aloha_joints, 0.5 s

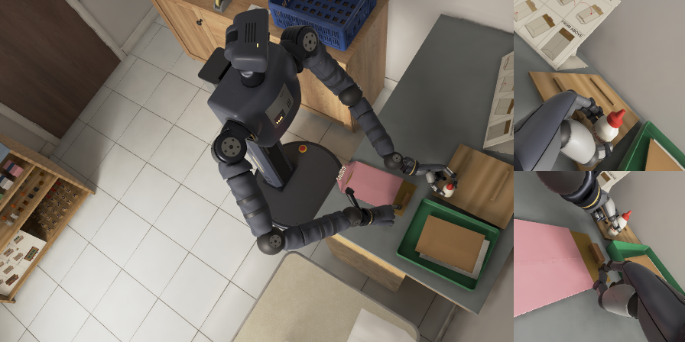R joints 58 35 -95 86 42 -24 29, 549 -74 802, 8 9 -99, 70 70 12, 0, tips 33 78 94, 29 110 121, 5 40 64, -10 37 58, -22 38 55. L joints 27 8 -42 62 -53 -43 166, 703 120 846, 84 -41 -36, -44 -90 1, 32, tips 15 -21 124, 24 -68 125, 6 -69 125, -10 -43 56, -22 -42 51. Torso joints 771. Base. Camera 717 -478 2454, -40 18 -90, 81 53 -25
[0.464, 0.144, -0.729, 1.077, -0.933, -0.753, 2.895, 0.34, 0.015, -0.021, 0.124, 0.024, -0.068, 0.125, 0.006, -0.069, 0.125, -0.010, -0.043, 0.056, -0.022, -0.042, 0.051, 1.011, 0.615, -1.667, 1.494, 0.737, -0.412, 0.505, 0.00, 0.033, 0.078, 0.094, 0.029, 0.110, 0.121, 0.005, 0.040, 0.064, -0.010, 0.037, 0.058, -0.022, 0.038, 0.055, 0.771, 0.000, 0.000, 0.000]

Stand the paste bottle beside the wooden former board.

[0.465, 0.144, -0.728, 1.075, -0.929, -0.752, 2.890, 0.38, 0.015, -0.018, 0.124, 0.023, -0.070, 0.125, 0.007, -0.071, 0.126, -0.010, -0.043, 0.056, -0.022, -0.042, 0.051, 1.015, 0.611, -1.676, 1.488, 0.747, -0.420, 0.500, 0.00, 0.033, 0.078, 0.094, 0.028, 0.106, 0.123, 0.005, 0.040, 0.065, -0.010, 0.037, 0.058, -0.021, 0.038, 0.055, 0.771, 0.000, 0.000, 0.000]
